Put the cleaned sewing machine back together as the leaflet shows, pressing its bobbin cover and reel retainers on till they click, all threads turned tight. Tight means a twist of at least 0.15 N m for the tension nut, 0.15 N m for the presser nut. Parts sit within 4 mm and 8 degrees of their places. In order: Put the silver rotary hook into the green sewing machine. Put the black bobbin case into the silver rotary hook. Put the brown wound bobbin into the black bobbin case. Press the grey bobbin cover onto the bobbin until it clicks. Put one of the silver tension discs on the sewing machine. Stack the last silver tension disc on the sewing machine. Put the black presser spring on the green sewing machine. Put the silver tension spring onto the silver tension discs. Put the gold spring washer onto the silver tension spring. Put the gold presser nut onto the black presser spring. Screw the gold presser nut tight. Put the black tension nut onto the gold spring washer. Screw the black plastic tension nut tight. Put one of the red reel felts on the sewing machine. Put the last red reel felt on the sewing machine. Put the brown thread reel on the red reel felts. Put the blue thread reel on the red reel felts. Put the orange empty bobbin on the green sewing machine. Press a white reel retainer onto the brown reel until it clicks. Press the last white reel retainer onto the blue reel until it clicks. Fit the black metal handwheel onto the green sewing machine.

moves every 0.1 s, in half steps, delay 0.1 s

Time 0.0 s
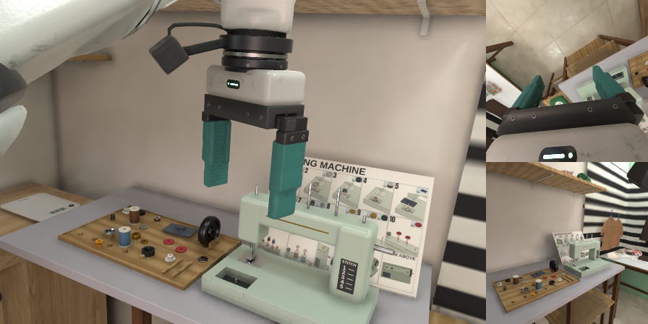C516 R503535346500600500434500575094e473501269

hold
B502500501
B506501504
B513502507
B519504511
B524505514
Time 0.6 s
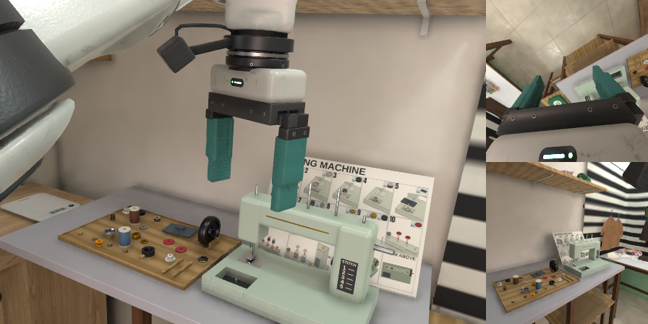C516 R505535352500600500433500574094e475501273

B529505517
B534506520
B537507522
B538507523
B539507523
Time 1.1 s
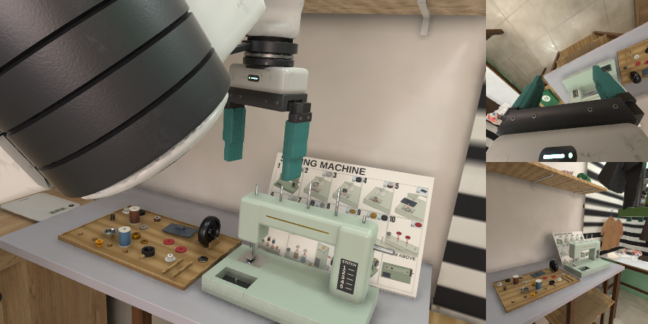C516 R509535378500600500428500569094e484501296

B540508523
B539508522
B536506521
B532505519
B528505516
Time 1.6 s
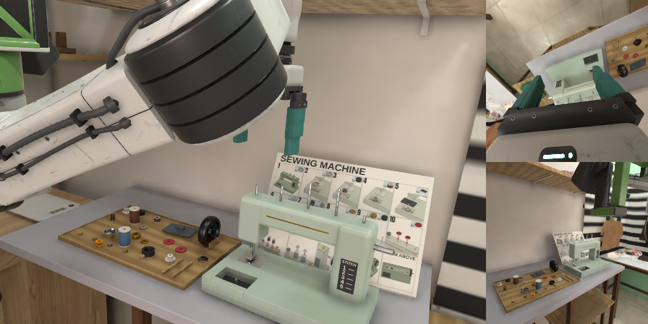C516 R511535407500600500422500563094e494501324

B523505513
B517503510
B510502506
hold
hold
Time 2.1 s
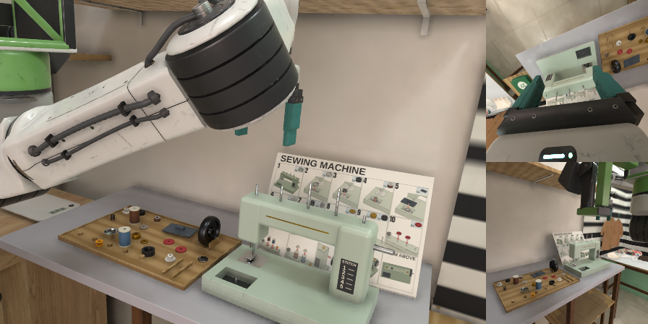C516 R512535421500600500420500560094e498501340

hold
hold
hold
R496502503500500500460
R480516516
R460530533
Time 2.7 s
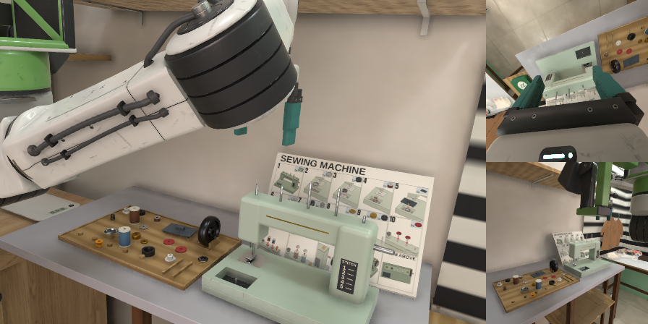C516 R511536421500600500420500560094e498501340

R440544547
R431554556503498499500e515500540
R427558560
R425556560503498499500
R424556561503496499500e533536570
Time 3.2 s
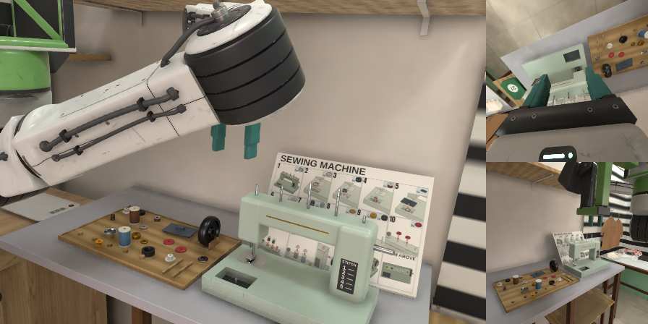C516 R496547434501600501420500559064e502501349

R424556561503496499500e534542577
R426558562
R427556560503498499500
R427558560503496499500
R425556560503496499500
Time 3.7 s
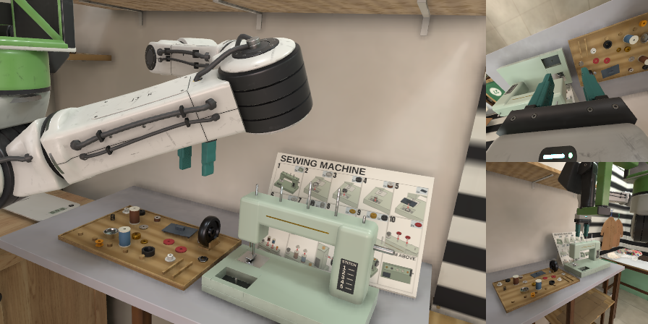C516 R477563450502600502418500557054e508508369

R425556560503496499500e496512596
R427556560
R427556560503498499500
R427556560504496497500
R427556560
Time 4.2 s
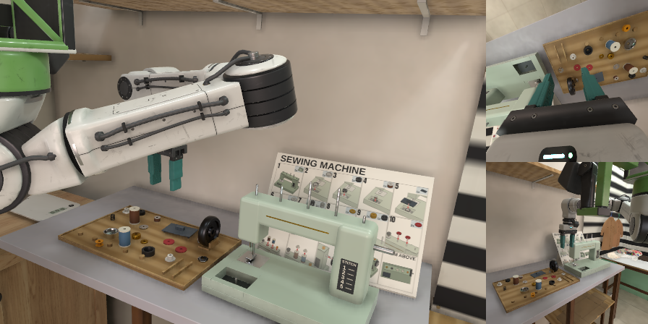C516 R457578466503600503417501555054e507512396

R426556562504498500500e469530599
R427558560504498500500e465534595
R427558560503496499500e459536594
R427556560503496499500e451540592
R426556562e447540585
